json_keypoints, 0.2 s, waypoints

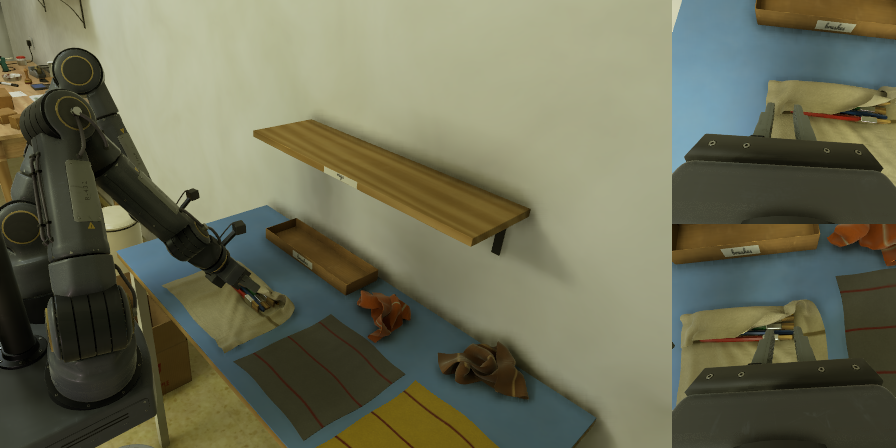R 435 -78 87, 65 0 -76, 1 -100 0, 27. L 437 125 80, 65 0 -76, 0 -100 0, 27. Base. Camera -74 -911 784, 60 64 -48, 75 -66 6
{"right": {"points": [357.0, -78.6, 178.8, 434.5, -54.4, 87.3, 434.7, -101.7, 87.2]}, "left": {"points": [358.7, 124.9, 171.5, 436.6, 101.5, 80.3, 436.6, 148.1, 80.2]}, "base": [0.0, 0.0, 0.000]}

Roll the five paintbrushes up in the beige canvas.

{"right": {"points": [356.4, -80.1, 189.5, 425.6, -53.9, 91.4, 425.4, -106.3, 91.3]}, "left": {"points": [357.6, 124.9, 185.1, 426.9, 99.0, 87.3, 426.9, 150.6, 87.2]}}
